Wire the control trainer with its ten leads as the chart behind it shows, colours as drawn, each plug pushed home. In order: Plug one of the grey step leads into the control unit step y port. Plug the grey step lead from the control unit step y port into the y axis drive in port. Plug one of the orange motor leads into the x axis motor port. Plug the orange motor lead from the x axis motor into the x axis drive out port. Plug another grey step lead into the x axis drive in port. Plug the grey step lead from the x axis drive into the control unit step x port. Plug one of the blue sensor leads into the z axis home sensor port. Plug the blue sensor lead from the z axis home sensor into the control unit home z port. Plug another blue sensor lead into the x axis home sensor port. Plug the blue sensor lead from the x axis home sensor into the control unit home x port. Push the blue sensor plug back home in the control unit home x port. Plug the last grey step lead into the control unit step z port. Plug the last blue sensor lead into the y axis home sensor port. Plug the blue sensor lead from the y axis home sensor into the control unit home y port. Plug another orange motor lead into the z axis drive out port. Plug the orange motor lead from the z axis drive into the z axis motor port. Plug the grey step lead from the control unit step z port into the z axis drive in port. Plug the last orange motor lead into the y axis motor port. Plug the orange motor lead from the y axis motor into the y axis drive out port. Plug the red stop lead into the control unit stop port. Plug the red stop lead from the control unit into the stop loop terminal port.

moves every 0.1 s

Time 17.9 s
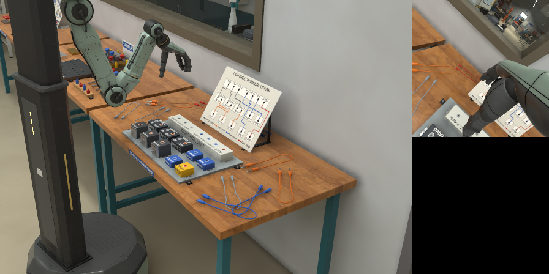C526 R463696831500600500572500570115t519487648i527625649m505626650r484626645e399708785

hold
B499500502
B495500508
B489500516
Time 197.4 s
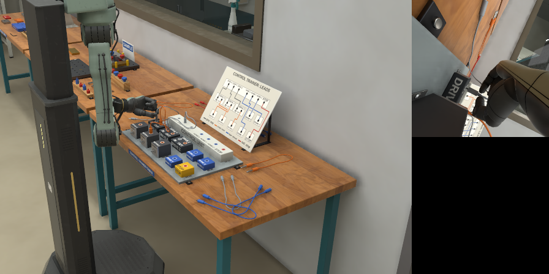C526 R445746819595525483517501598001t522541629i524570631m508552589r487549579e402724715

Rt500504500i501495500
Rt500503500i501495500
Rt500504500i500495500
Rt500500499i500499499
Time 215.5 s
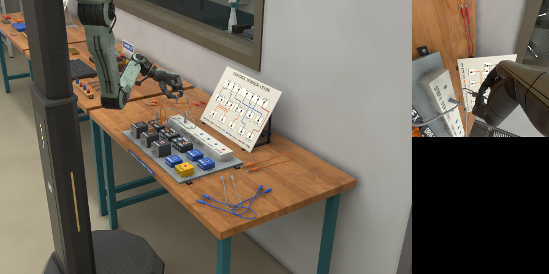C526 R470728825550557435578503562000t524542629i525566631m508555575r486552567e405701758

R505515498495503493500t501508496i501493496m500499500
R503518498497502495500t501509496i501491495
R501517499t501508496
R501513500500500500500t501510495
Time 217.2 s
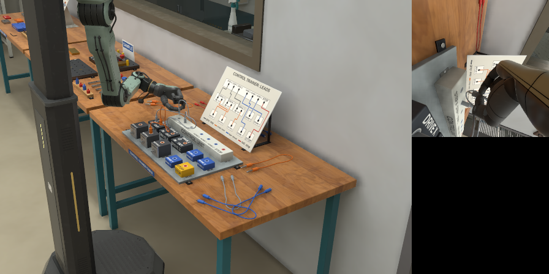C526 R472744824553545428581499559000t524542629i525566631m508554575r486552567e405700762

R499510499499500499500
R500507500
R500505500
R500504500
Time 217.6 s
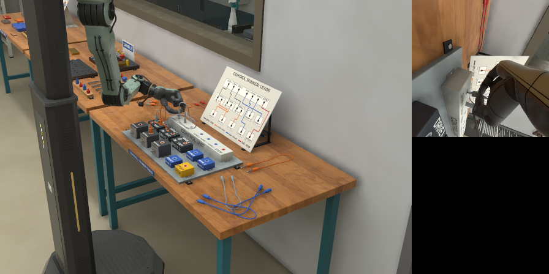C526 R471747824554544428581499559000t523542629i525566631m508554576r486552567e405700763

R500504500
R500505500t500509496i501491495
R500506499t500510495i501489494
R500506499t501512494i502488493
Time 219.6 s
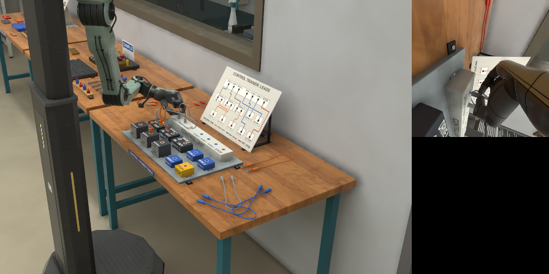C526 R472748824554543428581499559001t521541629i524568632m508554576r486552567e405700763

R501493498t499495500i499505500
R501494498t500494500i499507499m500499506r500498505
R501496499t501497500i499505499m500498509r500499506
Rt501501500i500501499m500498509r500499506
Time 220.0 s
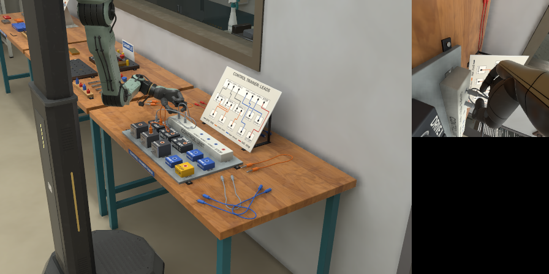C526 R472746823554544428581499559007t521537629i524574631m508552583r487550572e405700762

Rt501503500m500500507r500499507
Rm500500503
Ri500499500m500501503r500499505
Rt500504500i500496500
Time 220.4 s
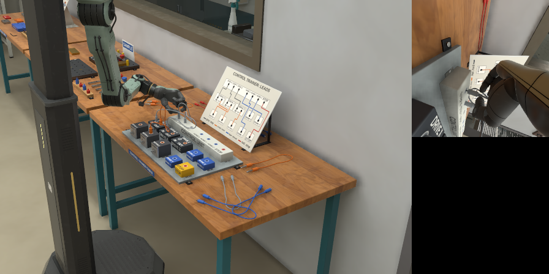C526 R472746823554543428581499559004t522539629i524573631m508552588r487549579e405700762

Ri500495500
Rt500504500i501495500
Rt500503500i501494500
Rt500504500i501495500
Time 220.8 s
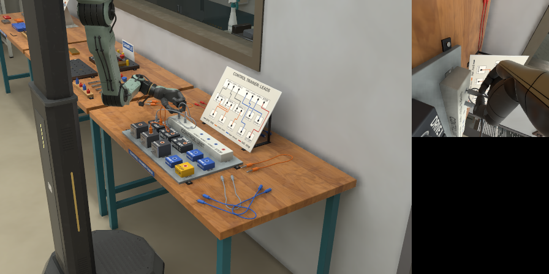C526 R472746823554543428581499559000t522543629i525568631m508552589r487549580e405700762

Rt500499499i500495499
Rt501505497i501494497m500500499r500500499
Rt502512493i502489493m500500497r500500496
Rt503518490i504484489m500500496
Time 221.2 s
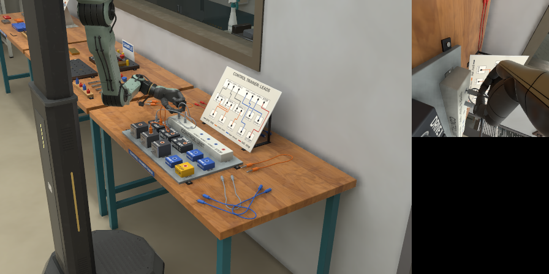C526 R472746823554543428581499559000t522545628i525564630m508552587r487549577e405700762

Rt502518491m500500496r500500496
Rm500500496r500500497
R500502500m500500496r500500497
R500504500m500500496r500500497
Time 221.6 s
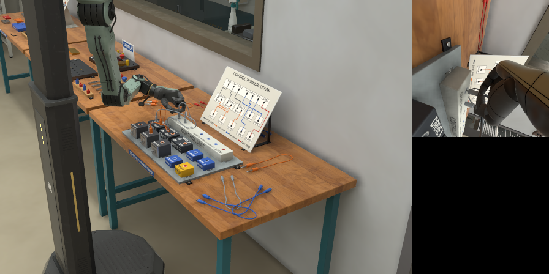C526 R472746823554543428581499559000t522546628i525564630m508553582r487549573e405700762

R499506499m500500496r500501497
R499508498
R500510498m500500497r500501497
R500511498
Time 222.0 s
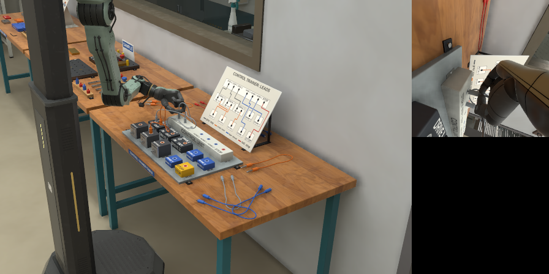C526 R472747823554544428581498559000t520546628i525565630m508553578r487550570e405700763

R500513497m500501498r500501498
R499514497
R499514496m500501499r500502499
hold
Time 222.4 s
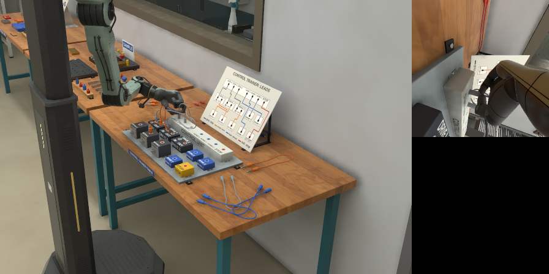C526 R472748823554544428581497559000t520546628i525565630m508554576r487551568e405700763

hold
Rt505515492i503484491
Rt504507496i502493495m500499504r500498503
Rt503495500i499506499m500500507r500497508
Rt503488503i498513501m500499512r500499508
Rt502486503i498513501r500499507
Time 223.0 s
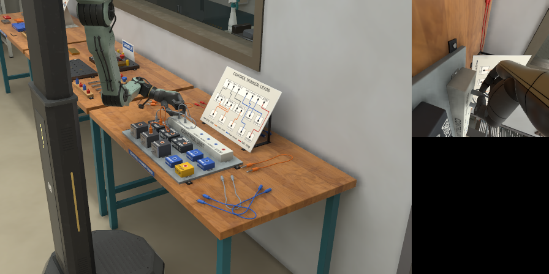C526 R472750823553544428581499559002t521541628i524572630m508553584r487549575e405700762

Rt501490502i498510501m500499505r500499505
Rt500497499i500503500m499500502
Ri500499500
R500499501t500501499m500500501
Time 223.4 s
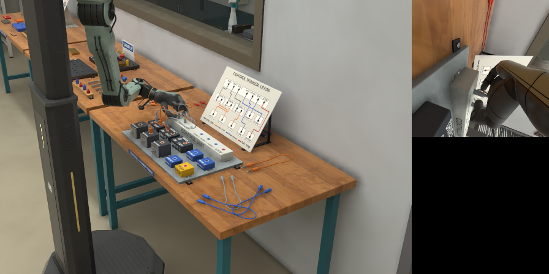C526 R472751822554544428581499559015t522532629i523581630m508552589r487548579e405700762

R500498501t500501500
R500497501
R500497500
R500496501
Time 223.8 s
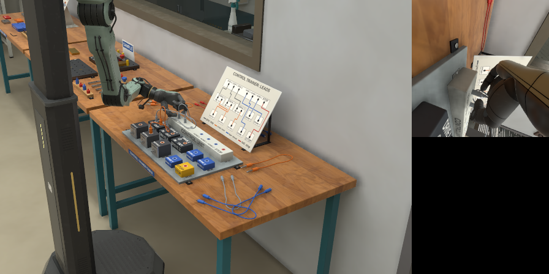C526 R472750823554543428581499559013t522533629i523579630m508552590r487548580e405700762

R500496502
R498496504
R496495506
R494493509
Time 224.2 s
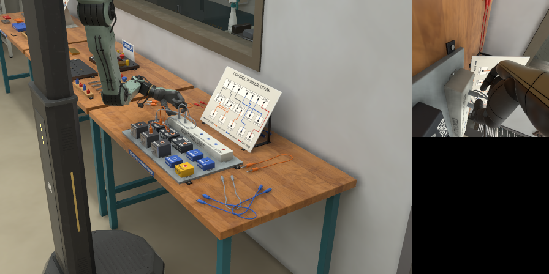C526 R471747825554544428581499559013t522533629i523579630m508552590r487548580e405699764

R492491511
R491487512
R491480513
R492473510
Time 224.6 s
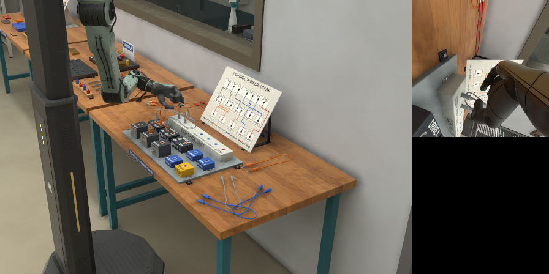C526 R467741830554543428581499559013t522533629i523579630m508552590r487548580e404698767

R496468503501500500500
R502466494502501500500
R509469483505502500500
R516474473507504500500
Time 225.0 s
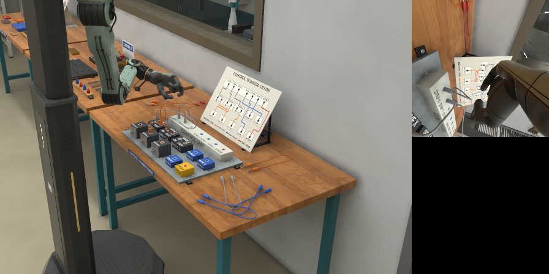C526 R468727828553547429581497558013t522533629i523579630m508552590r487548580e404699763

R521481463510505501500
R524487456512505501500
R526492452513506500500
R527494452513506500500
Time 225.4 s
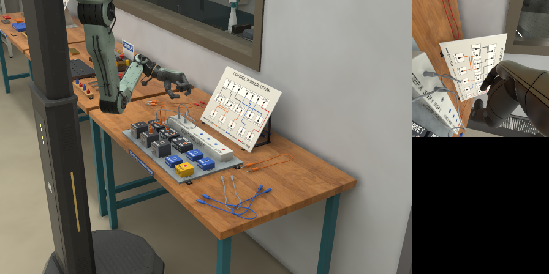C526 R478721810546561435585489551013t522533629i523579630m508552590r487548580e404704748

R526496452513506501500
R526498452513506500500
R526499452513506500500
R526499452513506500500
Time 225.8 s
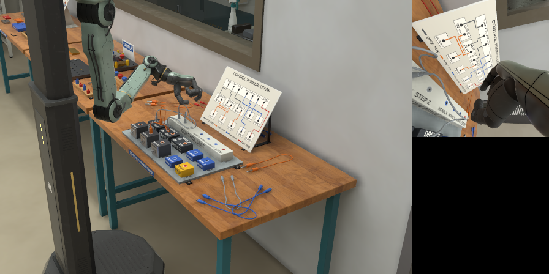C526 R489721789539574446590481539013t522533629i523579630m508552590r487548580e401705733

R525500454513505500500
R524501456512505500500
R522501459511505500500
R521501461511504500500
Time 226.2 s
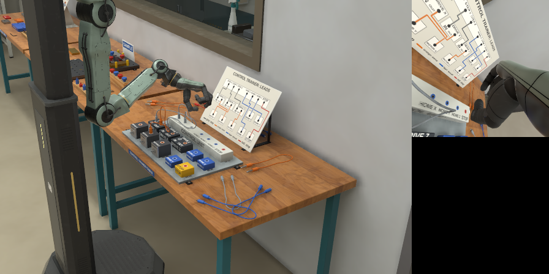C526 R500721771534584458593476528013t522533629i523579630m508552590r487548580e395705725

R521502462511504500500
R521503462510505500500
R521504463510505500500
R521504463510504500500
